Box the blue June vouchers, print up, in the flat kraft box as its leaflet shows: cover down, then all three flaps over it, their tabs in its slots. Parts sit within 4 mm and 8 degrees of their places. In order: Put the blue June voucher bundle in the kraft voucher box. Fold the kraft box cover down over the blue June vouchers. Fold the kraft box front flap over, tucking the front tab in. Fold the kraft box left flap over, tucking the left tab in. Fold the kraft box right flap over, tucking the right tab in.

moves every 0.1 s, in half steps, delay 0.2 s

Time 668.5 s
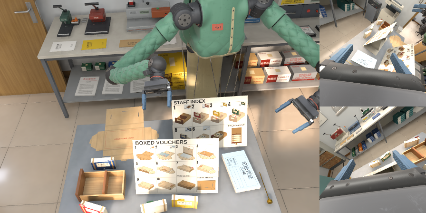C546 R485737471494542409406528519110e415784596 L624754457415545472461484591110e729772577

R598524481514520486500e603546382 L479546487505508485500
R605524485517520486500e593518386 L482548484505508485500
R606524492517520486500e567478394 L480550485505510485500
R607524502517522486500e557460401 L478550488503510483500
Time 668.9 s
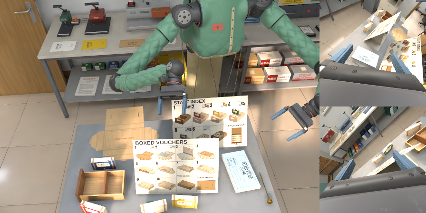C546 R502743466485552416413533536110e427785575 L620764454419554479466485593110e724771572

R609524506519522485500e563458401 L475550488503510483500
R607522511519522485500e568458407 L479548487503510483500
R607524511517522486500e570460414 L480550485505510485500
R604524511516520485500e571460421 L480546485503510486500
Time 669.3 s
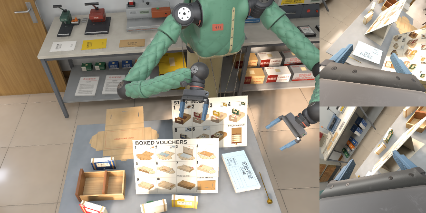C546 R525749465478564427424536554110e440778554 L615776450424564486471486595110e718769566

R597526509516518485500e559448429 L482544487503508486500
R593528510517518486500e547428433 L482544487503508486500
R597536512517520486500e554424435 L479546487505508485500
R597550512519522485500e565452443 L479550487503510483500
